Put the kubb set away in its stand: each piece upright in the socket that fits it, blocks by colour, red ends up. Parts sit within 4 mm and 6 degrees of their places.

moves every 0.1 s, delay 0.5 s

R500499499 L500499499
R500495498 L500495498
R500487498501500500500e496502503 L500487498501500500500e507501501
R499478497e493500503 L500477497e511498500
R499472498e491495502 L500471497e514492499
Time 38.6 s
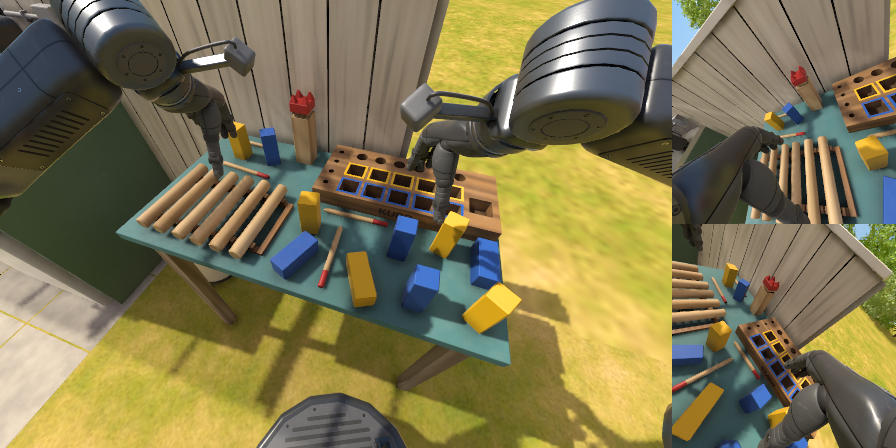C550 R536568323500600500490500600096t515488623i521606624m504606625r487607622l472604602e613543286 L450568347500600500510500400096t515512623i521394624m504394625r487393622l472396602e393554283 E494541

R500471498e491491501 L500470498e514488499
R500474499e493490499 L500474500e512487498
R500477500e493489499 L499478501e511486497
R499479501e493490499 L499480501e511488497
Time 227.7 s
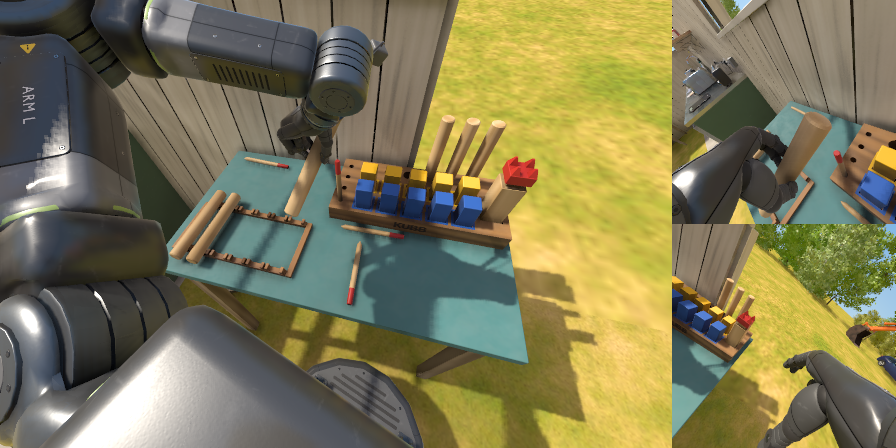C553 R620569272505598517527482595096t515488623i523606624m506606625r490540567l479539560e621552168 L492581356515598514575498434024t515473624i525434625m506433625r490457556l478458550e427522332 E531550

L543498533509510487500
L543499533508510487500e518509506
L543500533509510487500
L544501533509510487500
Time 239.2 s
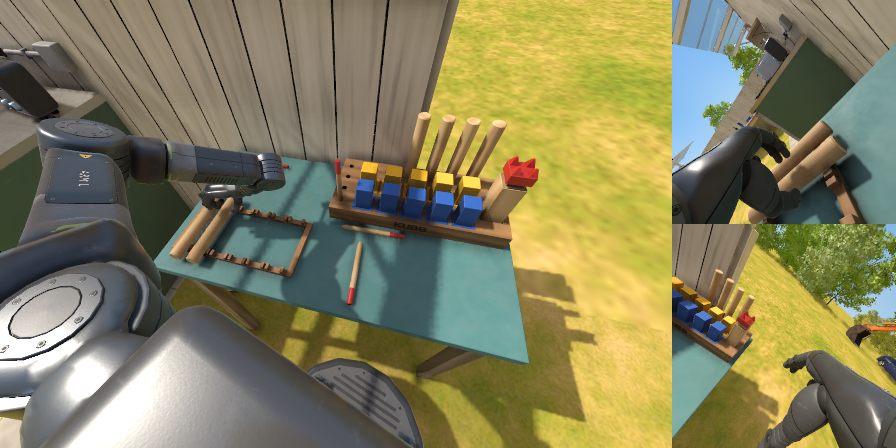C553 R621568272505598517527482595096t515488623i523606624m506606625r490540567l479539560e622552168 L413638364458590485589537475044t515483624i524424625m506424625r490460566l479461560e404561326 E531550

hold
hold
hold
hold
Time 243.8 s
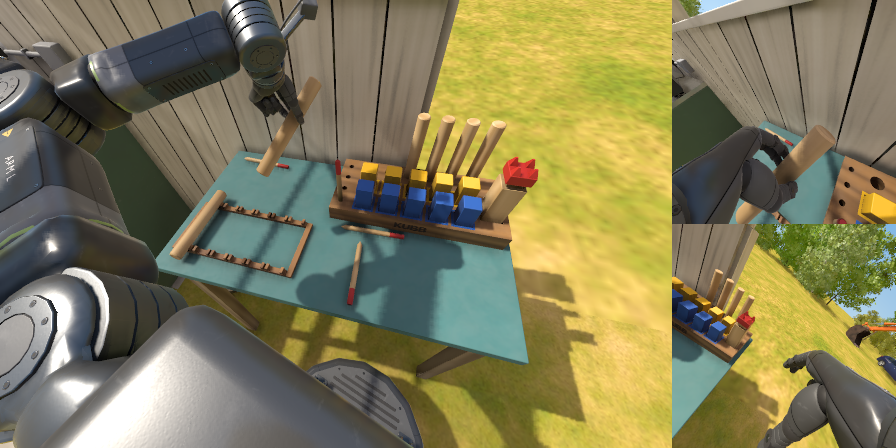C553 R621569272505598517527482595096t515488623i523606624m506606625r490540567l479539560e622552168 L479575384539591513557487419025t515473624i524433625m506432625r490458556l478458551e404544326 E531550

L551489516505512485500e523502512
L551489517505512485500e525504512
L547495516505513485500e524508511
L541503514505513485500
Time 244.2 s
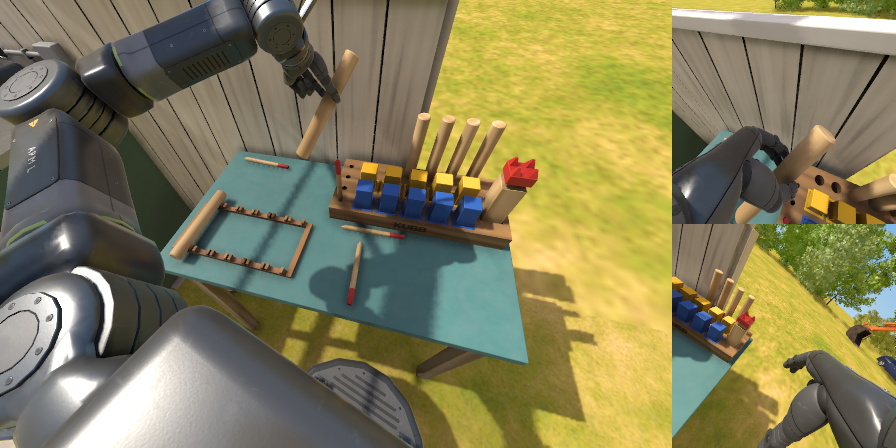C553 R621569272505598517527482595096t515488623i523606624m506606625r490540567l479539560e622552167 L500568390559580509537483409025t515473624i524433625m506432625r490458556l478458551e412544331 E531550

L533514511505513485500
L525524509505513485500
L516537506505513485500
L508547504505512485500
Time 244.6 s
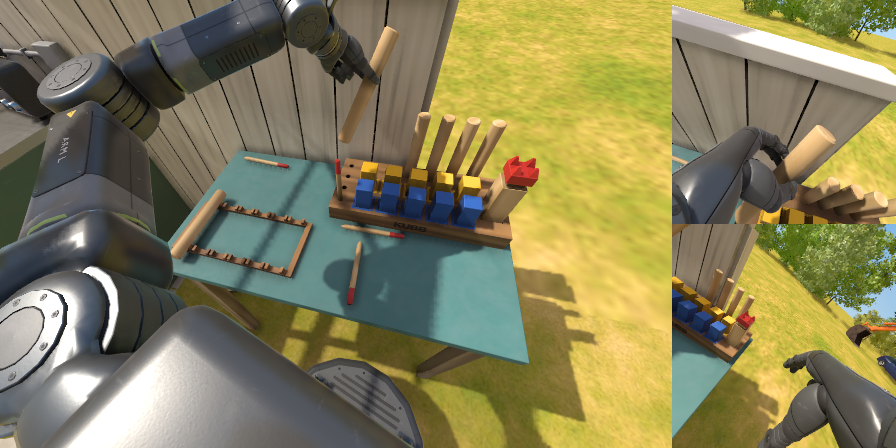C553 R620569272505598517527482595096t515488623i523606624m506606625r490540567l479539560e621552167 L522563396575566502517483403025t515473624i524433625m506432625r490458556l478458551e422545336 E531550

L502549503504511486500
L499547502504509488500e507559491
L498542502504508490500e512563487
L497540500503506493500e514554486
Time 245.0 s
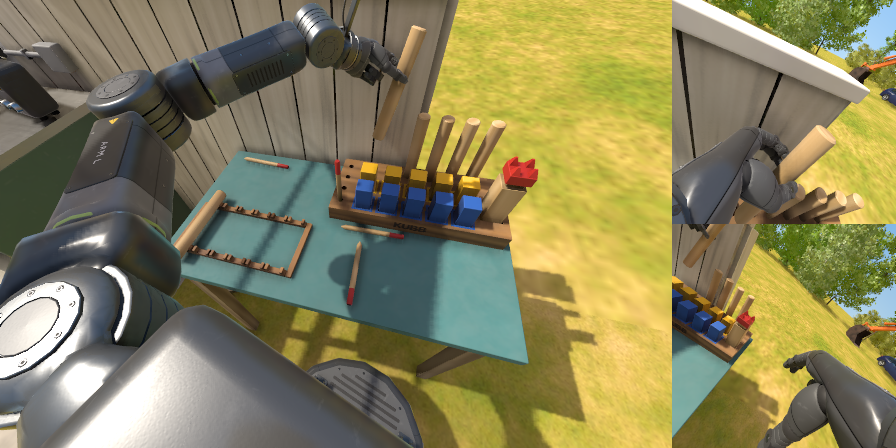C553 R620569272505598517527482595096t515488623i523606624m506606625r490540567l479539560e621552167 L536569400586549490495489401025t515473624i524433625m506432625r490458556l478458551e427555338 E531550

L498528500502504495500
L499514499
hold
hold
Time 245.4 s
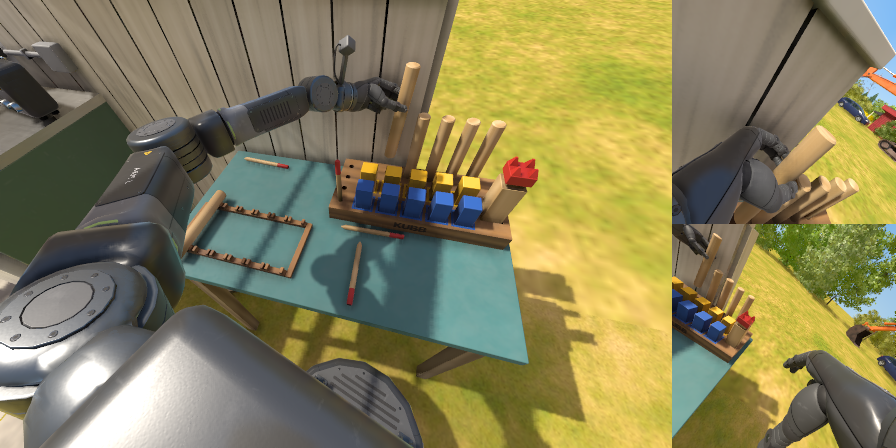C553 R621569272505598517527482595096t515488623i523606624m506606625r490540567l479539560e621552167 L538588401592534479479497402025t515473624i524433625m506432625r490458556l478458551e430577335 E531550

hold
hold
hold
L499497499
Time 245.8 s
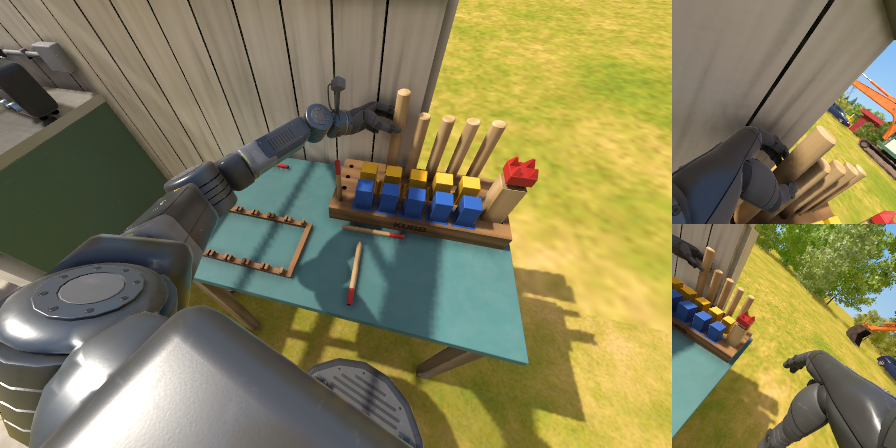C553 R620569272505598517527482595096t515488623i523606624m506606625r490540567l479539560e621552167 L537598401592529475474500404025t515473624i524433625m506432625r490458556l478458551e433587332 E531550

hold
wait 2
L499502499
L499506499t505466486m499519492r500499500
L500508499
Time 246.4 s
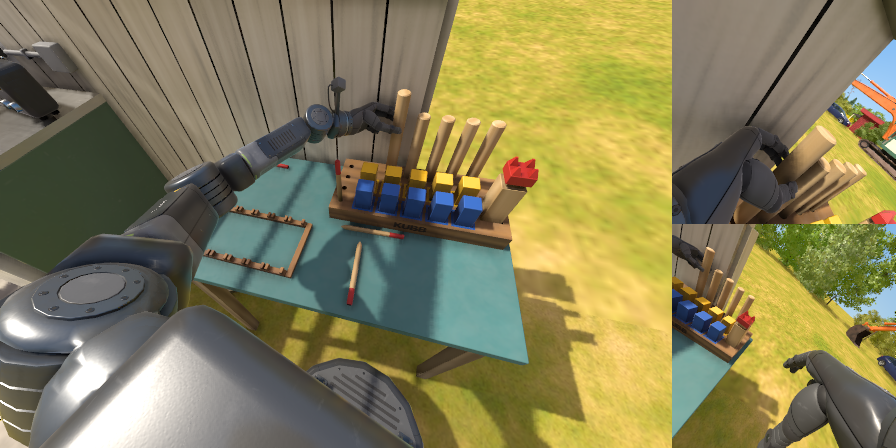C553 R620569272505598517527483595096t515488623i523606624m506606625r490540567l479539560e621552167 L537598401592529475474500404025t515473624i524433625m506432625r490458556l478458551e433586332 E531550

L500507500
L499506500
L499506499
L499504499
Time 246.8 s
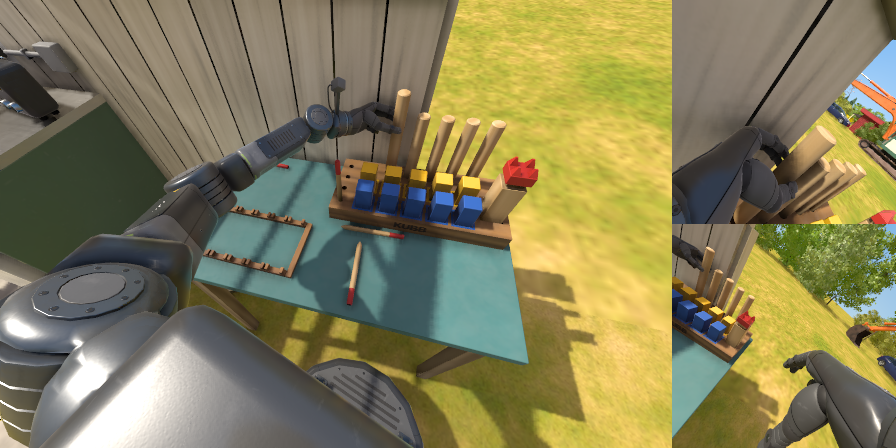C553 R620569272505598517527482595096t515488623i523606624m506606625r490540567l479539560e621552167 L537599401592529475474500404025t515473624i524433625m506432625r490458556l478458551e433587332 E531550

L499504499
hold
hold
L499497499
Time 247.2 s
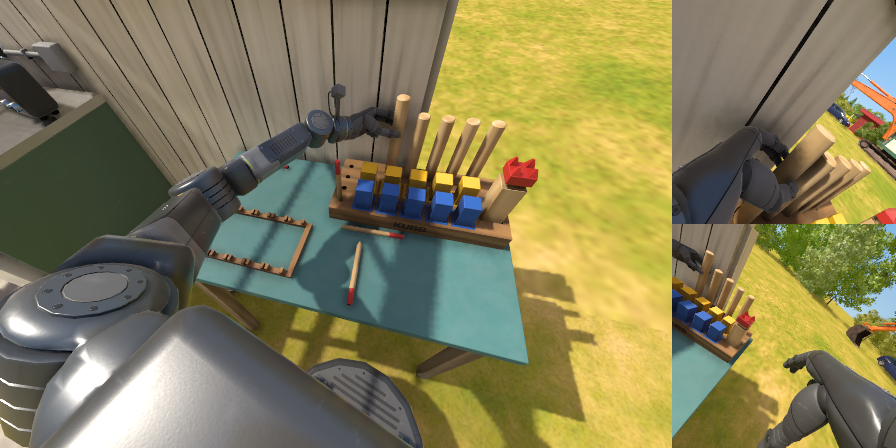C553 R620569272505598517527482595096t515488623i523606624m506606625r490540567l479539560e621552167 L537602401593529475474500403025t516473624i524433625m506433625r490457556l478458551e434589331 E531550

L499491499
L499490499t502466486m500518492
hold
hold
hold
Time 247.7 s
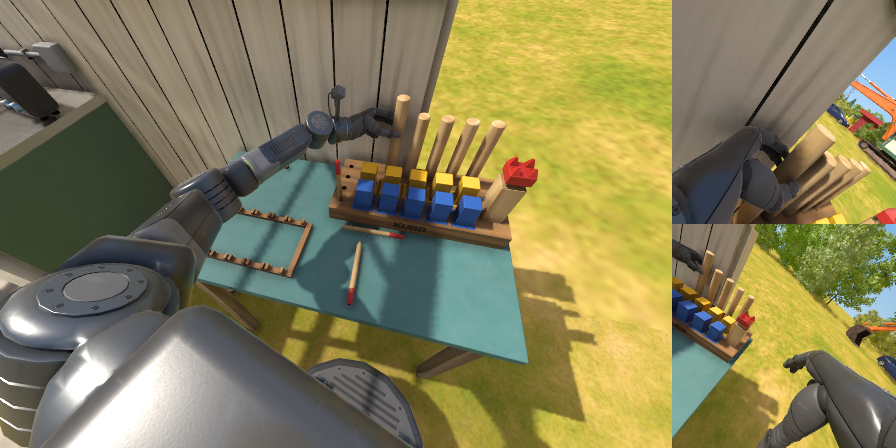C553 R620569272505598517527482595096t515488623i523606624m506606625r490540567l479539560e621552168 L537602401592529475474500403025t516473624i524433625m506433625r490457556l478458551e434589331 E531550

L500498501
L500499501
L500502500
L499505499
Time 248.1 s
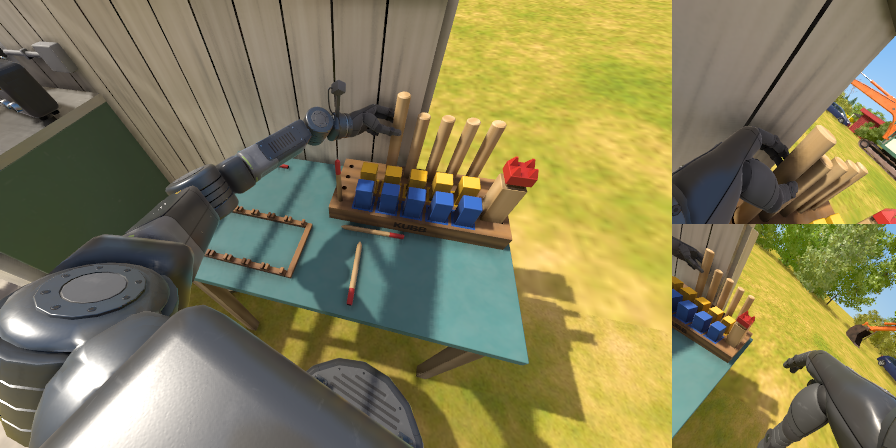C553 R621569272505598517527482595096t515488623i523606624m506606625r490540567l479539560e621552167 L537600400592529475474500404025t515473624i524433625m507433625r490457556l478458551e433587331 E531550

L499507499
L499507499
hold
hold
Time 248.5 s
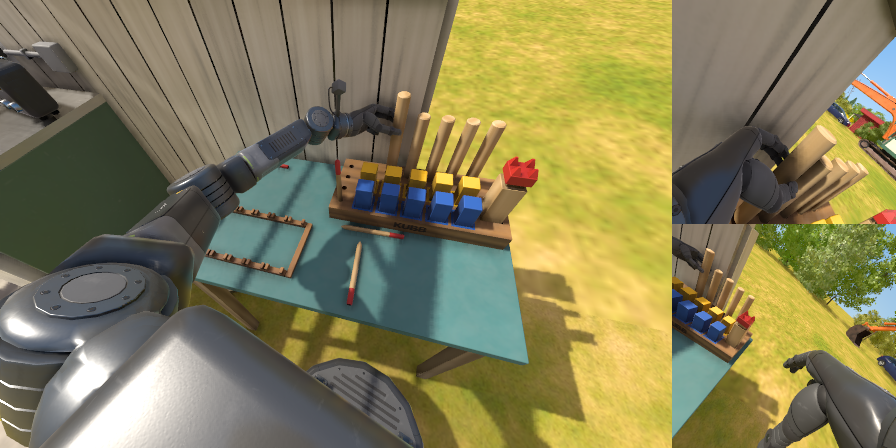C553 R620569272505598517527482595096t515488623i523606624m506606625r490540567l479539560e621552167 L537600401592529475474500404025t515473624i524433625m507433625r490457556l478458551e434588331 E531550

L499498500
hold
hold
L499502499
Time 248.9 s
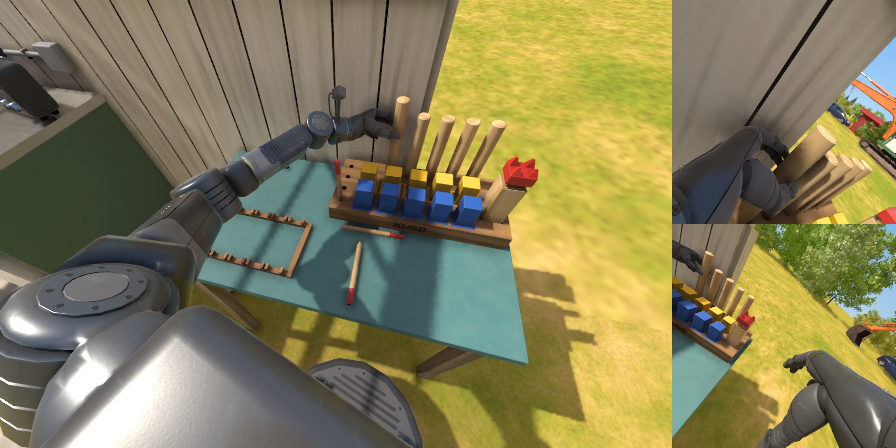C553 R620569272505598517527483595096t515488623i523606624m506606625r490540567l479539560e621552167 L537603401592529475474500404025t515473624i524433625m507433625r490457556l478458551e435590331 E531550

L499507499
L499512500
L500515500
L500515499
L499513499
L499507499
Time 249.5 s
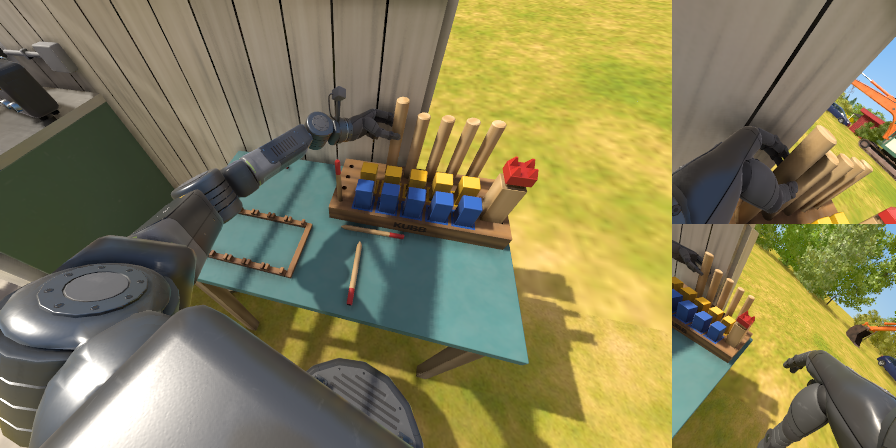C553 R620569272505598517527482595096t515488623i523606624m506606625r490540567l479539560e621552167 L537604401592529475474500404025t515473624i524433625m507433625r490457556l478458551e435590330 E531550

hold
hold
Lt503474491i498513496m499514494
L497497500t501491498i499504499m500505498
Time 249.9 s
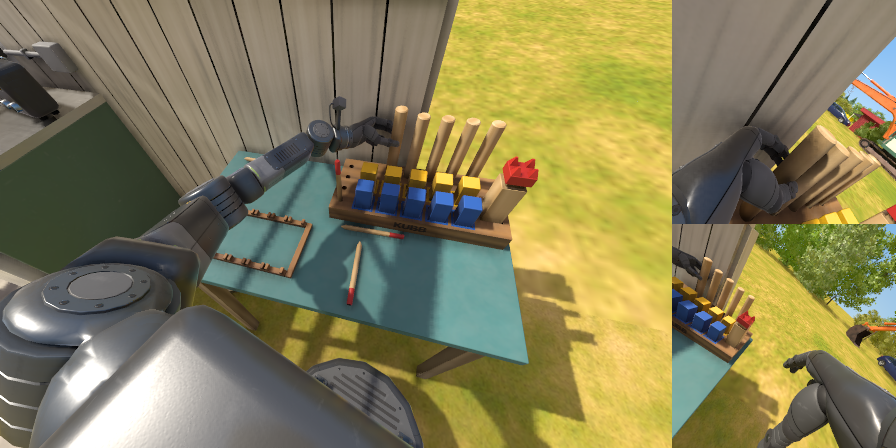C553 R620569272505598517527483595096t515488623i523606624m506606625r490540567l479539560e621552167 L537610401592529475474500404025t515473624i524433625m507433625r490457556l478458551e437594329 E531550

L488490503t500501500i500499500m500499500
L478484504501500500500t500501500i500499500m500499500
L466484501505503501500t500501500i500498500m500498500e474491498
L457489495508506503500t500501500i500498500m500498500
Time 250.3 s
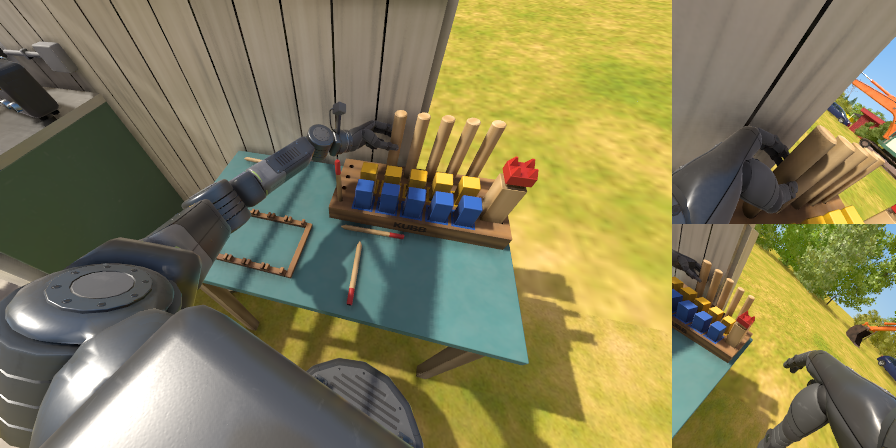C553 R620569272505598517527482595096t515488623i523606624m506606625r490540567l479539560e621552167 L537612401592529475474500404025t515473624i524433625m507433625r490457556l478458551e438595328 E531550

L452497490511508505500t500506500i500494500m500495500r500501502l500501501
L452503485514510506500t500508500i500492500m499494500r500500504l501502505
L452506483515511507500t500506500i500495500r500501503l500501503
L453506483515512507500r500502506l501501505
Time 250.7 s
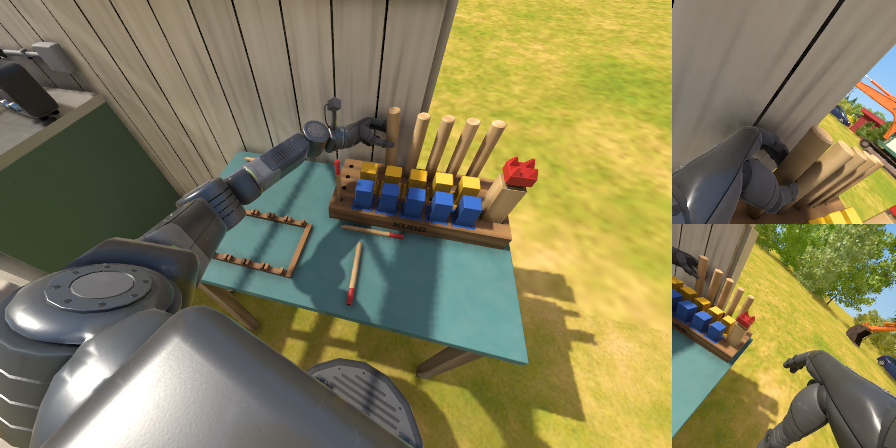C553 R620569272504598517527483595096t515488623i523606624m506606625r490540567l479539560e621552167 L532608402592529475473501404029t515475624i524431625m507431625r490457556l478458551e432592328 E531550

L454506483515511507500m500499500r500502505l500501504
L454507483515511506500r500501505
L453507483514511506500l500501502
L453507483514512507500r500500502e476489488
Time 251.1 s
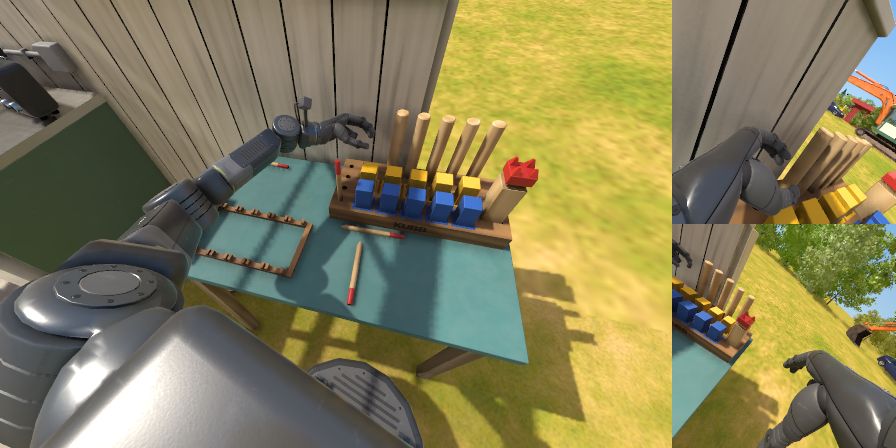C553 R621569272505598517527482595096t515488623i523606624m506606625r490540567l479539560e622552167 L512608397586541470462515409041t515481624i524425625m507426625r490458559l478460554e418592323 E531550

L454507482515512507500l501500501e476487488
L454507482515511507500
L454507482515511507500
L454506483514511507500
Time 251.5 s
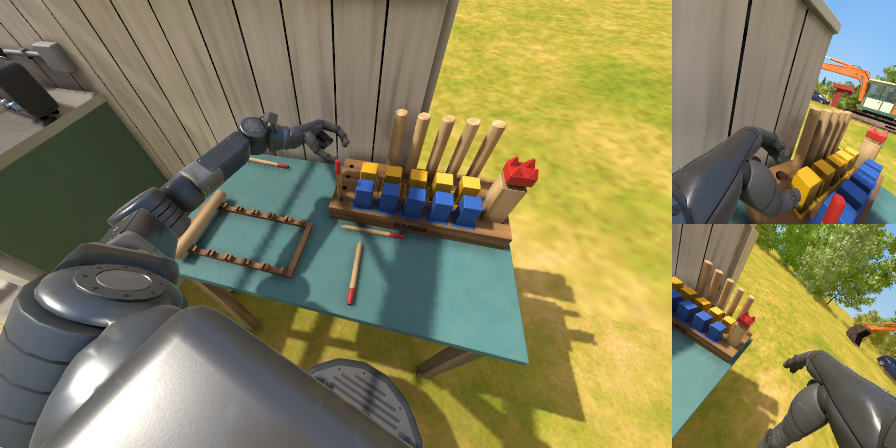C553 R621569272505598517527482595096t515488623i523606624m506606625r490540567l479539560e622552167 L493611391577555468446529421044t515483624i524424625m506424625r490460565l478461558e408590318 E531550

L454507483514511507500
L455508482514511507500
L455508482515512507500e481481487
L455507482515512507500e483484486
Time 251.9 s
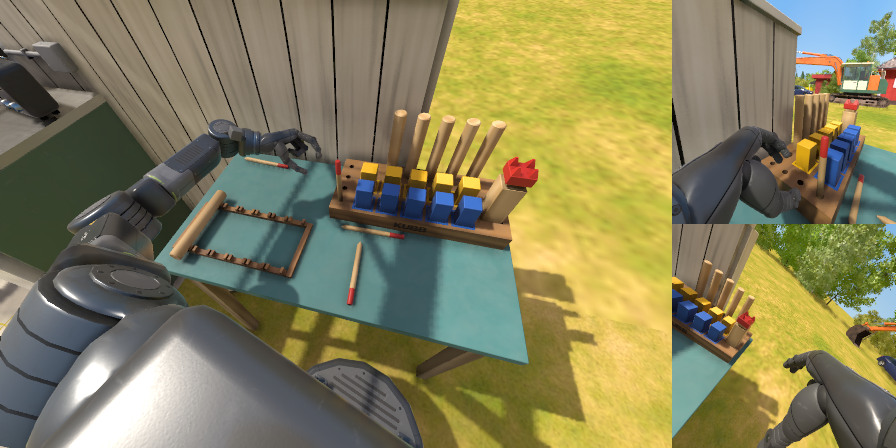C553 R621569272505598517527482595096t515488623i523606624m506606625r490540567l479539560e622552167 L473615384566569470432538437044t515483624i524424625m506424625r490460566l479461559e398585312 E531550

L454507482515511507500e485490484
L455507481514511507500e487496482
L454508481514511507500e489500482
L454508482514511507500
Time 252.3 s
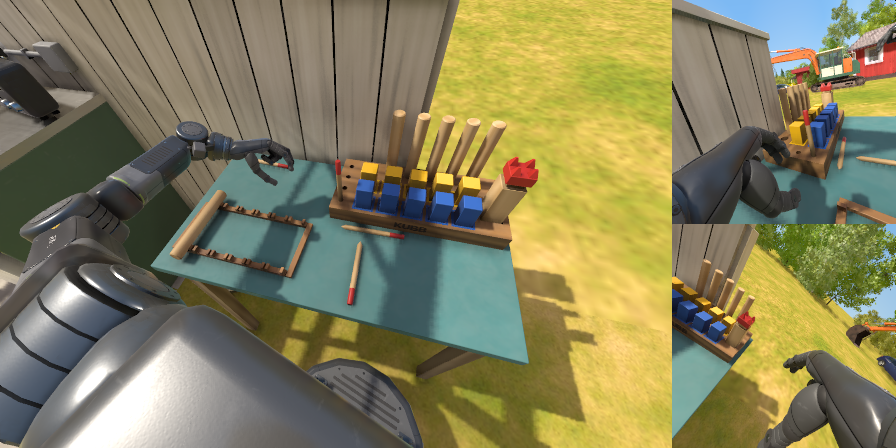C553 R621569272505598517527482595096t515488623i523606624m506606625r490540567l479539560e622552167 L454618377555580477420542457044t515483624i524424625m506424625r490460566l479461559e390579306 E531550

L454508482515511507500
L454509481515511507500
L454509481514511507500
L454509481514511507500
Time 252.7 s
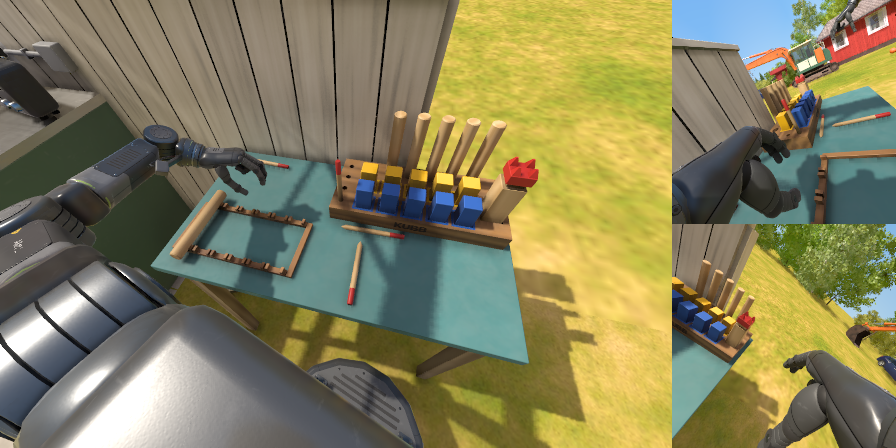C553 R621569272505598517527482595096t515488623i523606624m506606625r490540567l479539560e622552168 L434622370544589488411541480044t515483624i524424625m506424625r490460566l479461559e384576299 E531550

L454509482514511507500e493498484
L457510482513510507500e493496485
L467512487511508506500e496499488
L479515492508506504500e499503494
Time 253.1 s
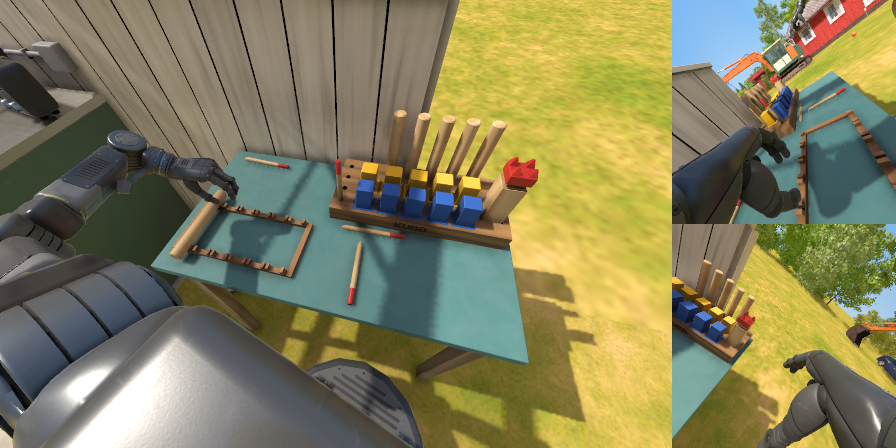C553 R621569272505598517527482595096t515488623i523606624m506606625r490540567l479539560e622552168 L415625363534594502406534502044t515483624i524424625m506424625r490460566l479461559e381577291 E531550

L490511496
L497504499
L501499501500500501500
L501499501
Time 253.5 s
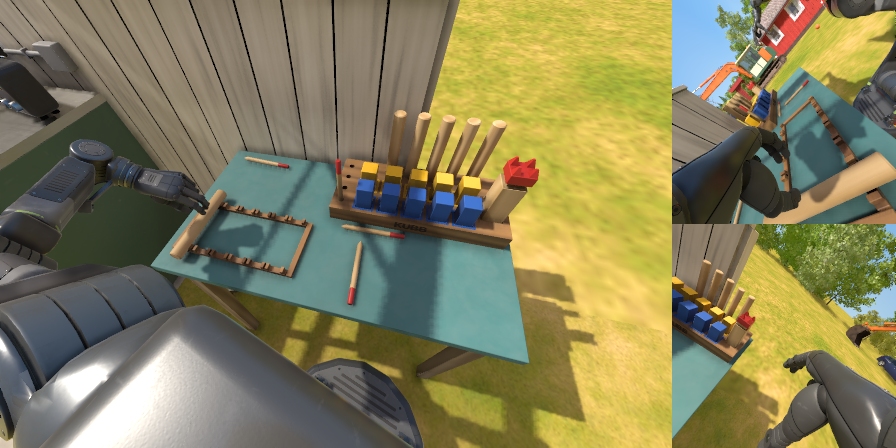C553 R621568272505598517527482595096t515488623i523606624m506606625r490540567l479539560e622552168 L396629356527595516405523522044t515483624i524424625m506424625r490460566l479461559e378577285 E531550

L501499500
hold
hold
hold
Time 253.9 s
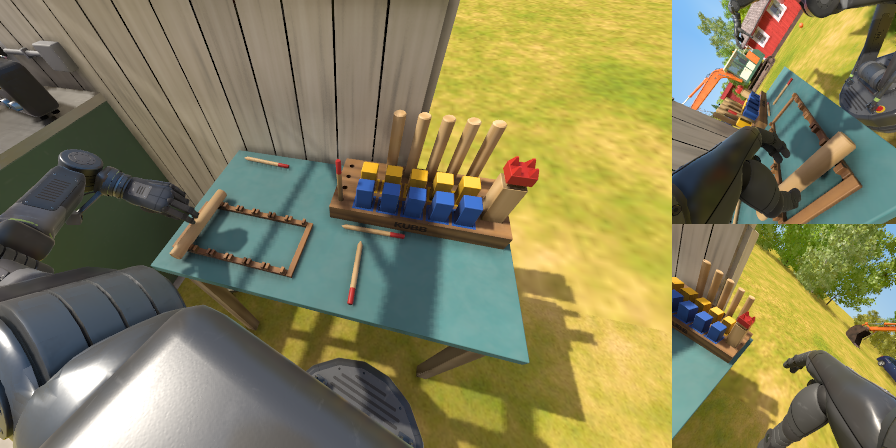C553 R621568272505598517527482595096t515488623i523606624m506606625r490540567l479539560e622552168 L392633355526595520406520527044t515483624i524424625m506424625r490460566l479461559e378578285 E531550

hold
hold
hold
L504509502
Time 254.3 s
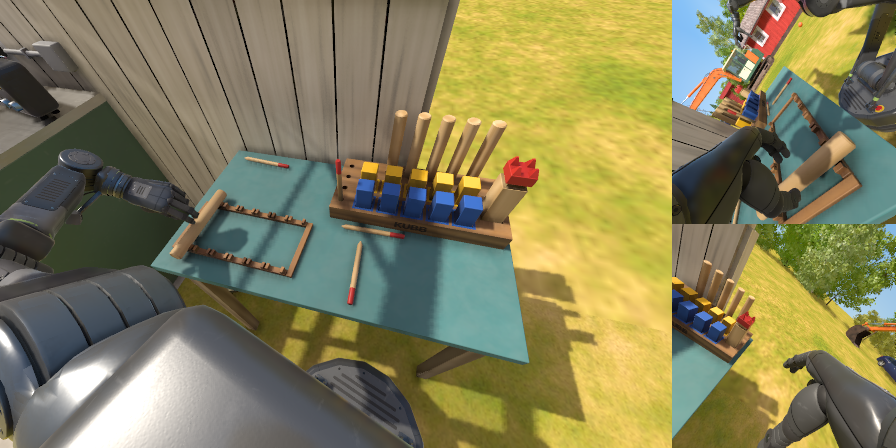C553 R621568272505598517527482595096t515488623i523606624m506606625r490540567l479539560e622552168 L392633355525595520406519527044t515483624i524424625m506424625r490460566l479461559e378578285 E531550

L507518503500500501500
L507521504
L506518503
L504515502
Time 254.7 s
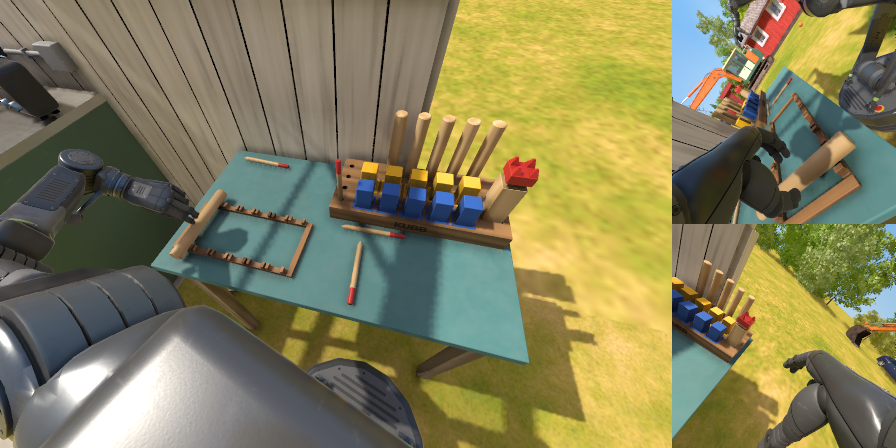C553 R621568272505598517527482595096t515488623i523606624m506606625r490540567l479539560e622552168 L392633355525595520406519527044t515483624i524424625m506424625r490460566l479461559e378578284 E531550

L503511502
L502506501
hold
hold
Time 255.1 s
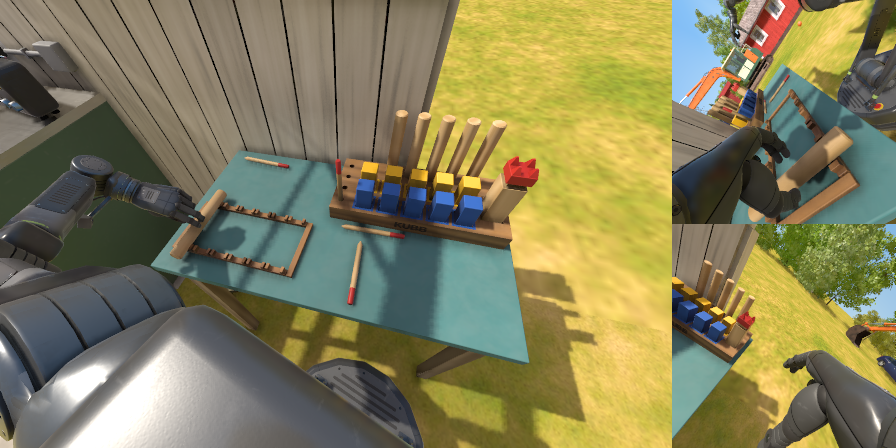C553 R621568272505598517527482595096t515488623i523606624m506606625r490540567l479539560e622552168 L394639356525595520406519527044t515483624i524424625m506424625r490460566l479461559e380580286 E531550

hold
hold
hold
L502500501
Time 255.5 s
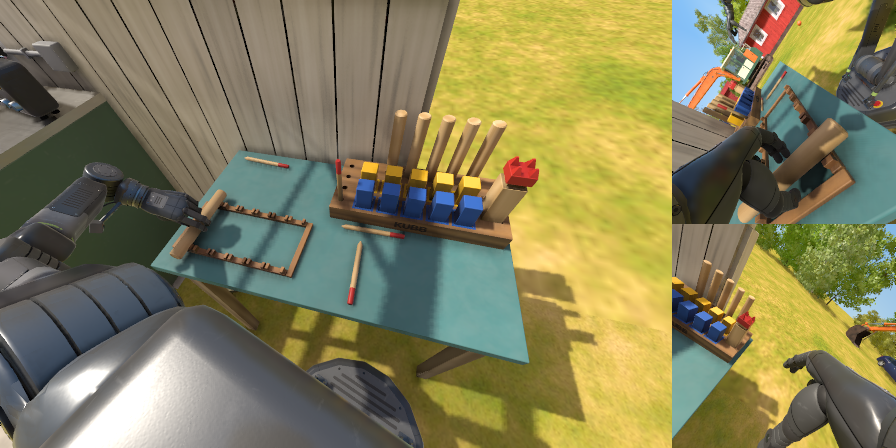C553 R621568272505598517527482595096t515488623i523606624m506606625r490540567l479539560e622552168 L395644356525595520406519527044t515483624i524424625m506424625r490460566l479461559e381582287 E531550

hold
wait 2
Lt500495500i500504501m500505500
hold
Lt500495500i500504500m500505500
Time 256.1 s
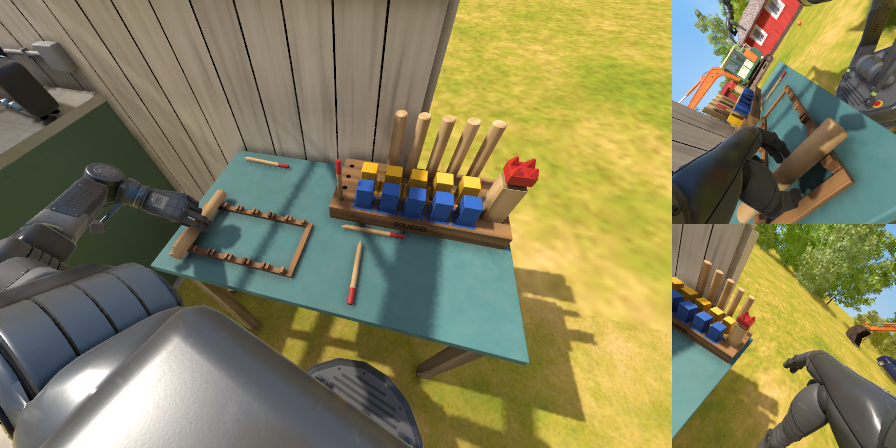C553 R621568272505598517527482595096t515488623i523606624m506606625r490540567l479539560e622552168 L395644356524595520406519527044t515483624i524424625m506424625r490460566l479461559e381582287 E531550

Lt500496500i500506500m500505500
Lt500496500i500506500m500505500
Lt500496500i500505500m500505500
Lt500501500i500506500m500501500
Lt500493499i499504499m500504499
Lt502478494i498510497m499510496r500500497l500500498
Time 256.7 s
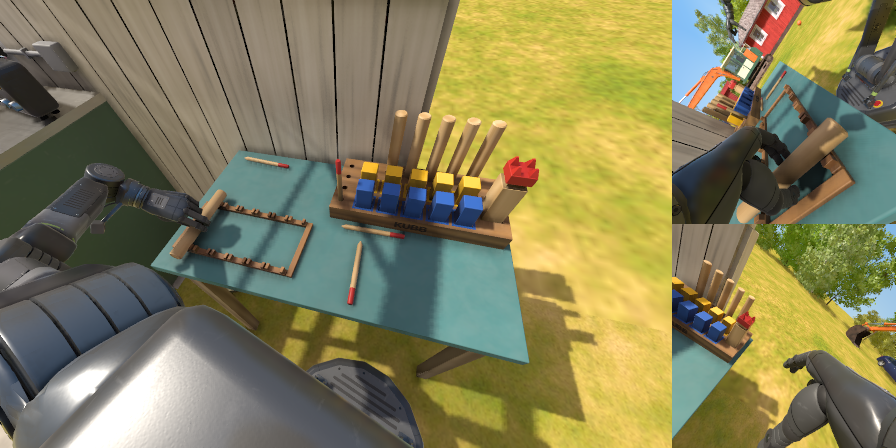C553 R621568272505598517527482595096t515488623i523606624m506606625r490540567l479539560e622552168 L395644356524595520406519527034t515478624i524428625m506429625r490460566l479461559e381582287 E531550

Lt503465487i498515494m499515493
L502492501t504463485i498517494m499516493r500500497l501500497
L502479501i498518494m500517493r500500497e495490496
L511471504497497499500r500500497l501499498e494487498
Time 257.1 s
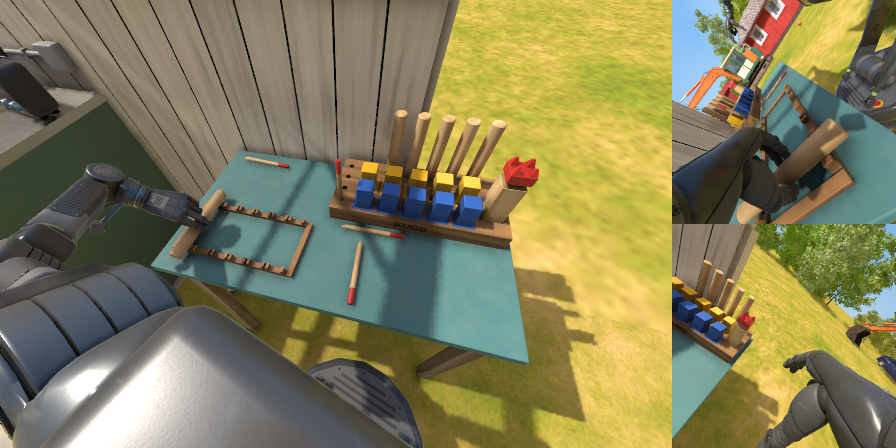C553 R621568272505598517527482595096t515488623i523606624m506606625r490540567l479539560e622552168 L395644356525595520406519527029t515477625i524434626m506433626r490460566l479461559e381582287 E531550

L526471510492494497500r500500497l500500498
L539475516488491494500r500500497l500500498
L545479520486490493500
L546482521485489493500m498518492r500499497l500499498
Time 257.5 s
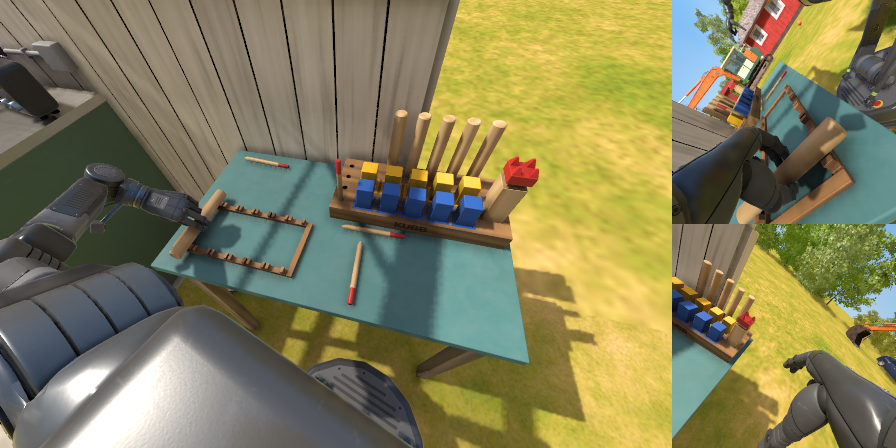C553 R621568272505598517527482595096t515488623i523606624m506606625r490540567l479539560e622552168 L395642356525595520406519527024t516474624i524435625m506434625r490460563l479461557e380580286 E531550

L547482520485489493500e506490520
L546482519486489493500e507492520
L546482519486489493500r499499499l500499499e509496519
L547483520486489493500
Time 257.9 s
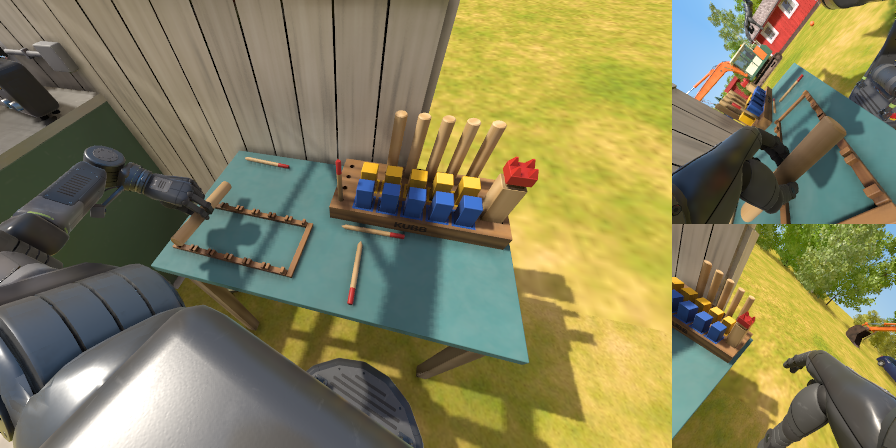C553 R621568272505598517527482595096t515488623i523606624m506606625r490540567l479539560e622552168 L406632361528595511405526515024t516474624i524435625m507434625r491460560l479461554e380577291 E531550

L547484520486489493500
L547483520486489493500r500499499l500499499
L546483520486489493500
L546483519486488493500
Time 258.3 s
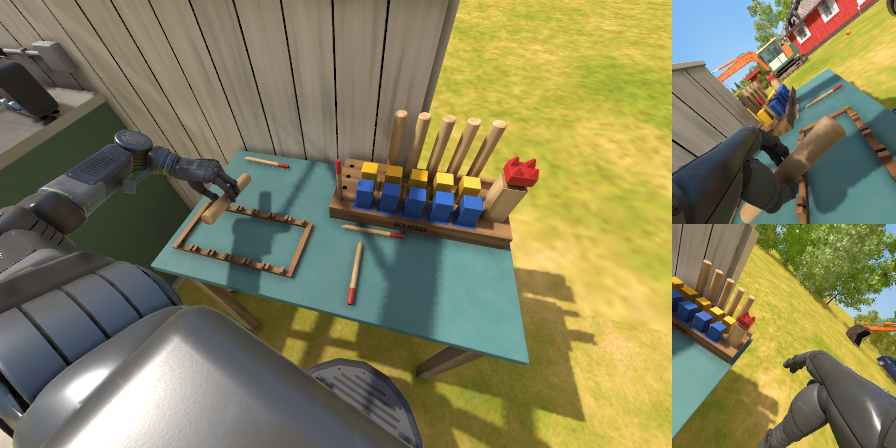C553 R621569272505598517527482595096t515488623i523606624m506606625r490540567l479539560e622552168 L425625368537593495407536494024t516474624i524435625m507434625r491459557l479460552e384575299 E531550

L546484519486488493500
L546484519485489493500
L546484519485489493500
L547483519486489493500
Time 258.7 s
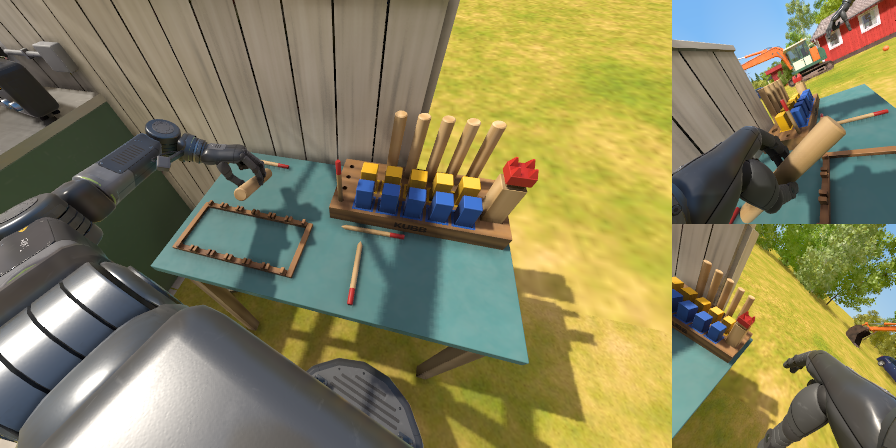C553 R621569272505598517527482595096t515488623i523606624m506606625r490540567l479539560e622552167 L445618375547587482413541472024t516474624i524435625m507434625r490458556l478458551e390579306 E531550

L546483518486489493500e519505515
L546484517486489493500
L545484517486488494500
L546484517485488494500
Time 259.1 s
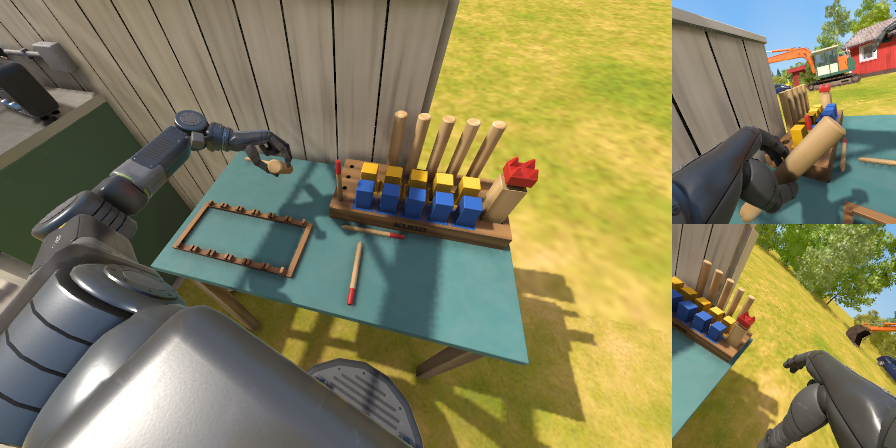C553 R621569272505598517527482595096t515488623i523606624m506606625r490540567l479539560e622552168 L464611383558577473423540450024t516474624i524435625m507434625r490458556l478458551e398584313 E531550

L545484518485488493500
L546484518486489493500
L545484517486489493500
L544485516486489493500
